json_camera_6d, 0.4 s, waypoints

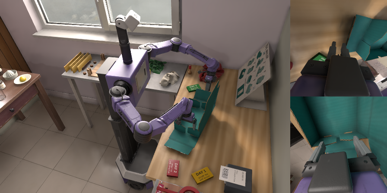R 277 190 1441, 18 67 72, 85 25 -45, 93. L 491 -52 1714, -8 92 40, -52 30 -80, 20. Base. Camera 1219, -11 -74 -66
{"right": {"position": [0.277, 0.190, 1.441], "rotation": [0.488, -0.694, 0.530, 0.854, 0.254, -0.454], "gripper": 0.093}, "left": {"position": [0.491, -0.052, 1.714], "rotation": [0.852, 0.270, -0.450, -0.518, 0.300, -0.801], "gripper": 0.020}, "base": [0.000, 0.000, 0.000]}

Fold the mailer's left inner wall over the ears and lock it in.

{"right": {"position": [0.279, 0.200, 1.446], "rotation": [0.492, -0.689, 0.533, 0.856, 0.269, -0.442], "gripper": 0.094}, "left": {"position": [0.455, -0.048, 1.643], "rotation": [0.849, 0.277, -0.450, -0.503, 0.166, -0.848], "gripper": 0.020}, "base": [0.000, 0.000, 0.000]}
